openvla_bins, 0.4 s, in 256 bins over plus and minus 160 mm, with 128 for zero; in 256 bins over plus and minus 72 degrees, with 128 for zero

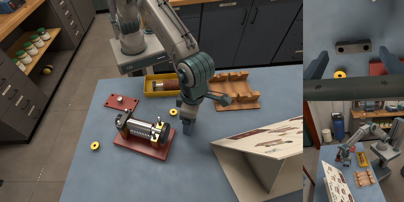R 133 65 569, 12 63 77, -36 75 -55, 90. Camera 548, -12 -62 -77

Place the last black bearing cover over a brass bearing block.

129 133 134 128 128 128 210
